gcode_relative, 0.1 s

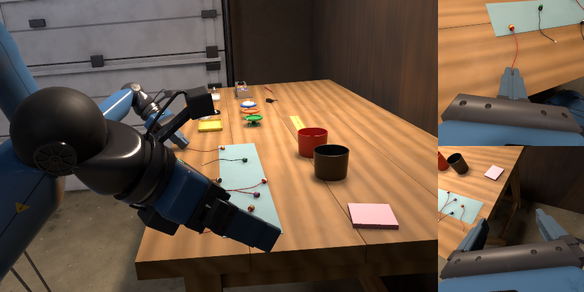R 529 -233 152, 71 30 -64, 39 -92 0, 94. L 467 463 18, 63 -38 -68, -52 -86 0, 3. Camera 477 -613 377, 9 94 -33, 99 -12 -8

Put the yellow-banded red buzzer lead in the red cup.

T2 G91 G1 X6.9 Y-3.2 Z6.9 A-0.3 B-0.3 C1.0 S0.0
